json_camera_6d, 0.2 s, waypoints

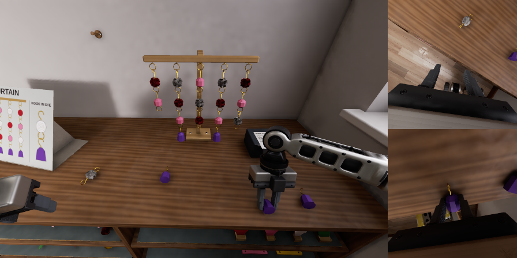R 219 227 458, 0 97 26, 100 0 0, 30. L -333 168 312, -11 58 81, 95 -18 26, 56. Base. Head -18 35. Camera 1249, 0 -82 -58
{"right": {"position": [0.219, 0.227, 0.458], "rotation": [0.003, -0.257, 0.966, 1.000, 0.002, -0.002], "gripper": 0.030}, "left": {"position": [-0.333, 0.168, 0.312], "rotation": [-0.296, -0.795, 0.529, 0.949, -0.183, 0.255], "gripper": 0.056}, "base": [0.000, 0.000, 0.000], "head": [-0.313, 0.615]}

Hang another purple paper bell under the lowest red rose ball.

{"right": {"position": [0.215, 0.203, 0.448], "rotation": [0.003, -0.292, 0.957, 1.000, 0.003, -0.002], "gripper": 0.026}, "left": {"position": [-0.333, 0.168, 0.312], "rotation": [-0.296, -0.795, 0.529, 0.949, -0.183, 0.255], "gripper": 0.056}, "base": [0.000, 0.000, 0.000], "head": [-0.313, 0.615]}
